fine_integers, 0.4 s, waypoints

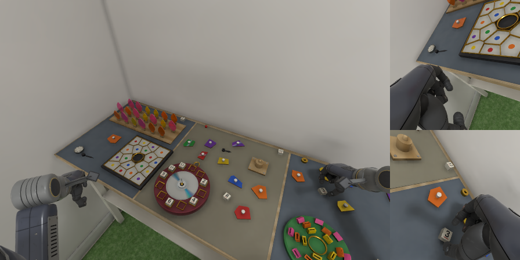R 530 -414 821, 0 0 -100, 98 21 0, 19, tips 15 23 124, 15 70 125, 7 43 74, -10 40 66, -22 39 59. L 384 413 839, 0 0 -100, -86 -50 0, 25, tips 16 -19 106, 16 -75 107, 6 -44 74, -10 -40 66, -21 -39 60. Base. Camera 115 -14 1413, 74 12 -66, 14 -99 -2
53022,-41419,82087,-19776,-24352,19,1880,1483,2302,12419,1547,7021,12535,660,4343,7359,-992,3998,6600,-2157,3899,5931,38440,41288,83921,27210,-15657,-6,2520,1614,-1906,10623,1638,-7482,10744,612,-4370,7420,-977,-4036,6627,-2122,-3931,5964,0,0,0

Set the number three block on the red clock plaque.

53005,-41366,80176,-19769,-24351,30,1036,1491,2954,12415,1516,6215,12537,659,4344,7290,-992,4097,6594,-2079,3895,5908,38444,41299,83914,27210,-15655,-6,2548,1585,-1831,10662,1581,-7471,10748,611,-4396,7483,-984,-4048,6681,-2139,-3934,6001,-5,4,-2
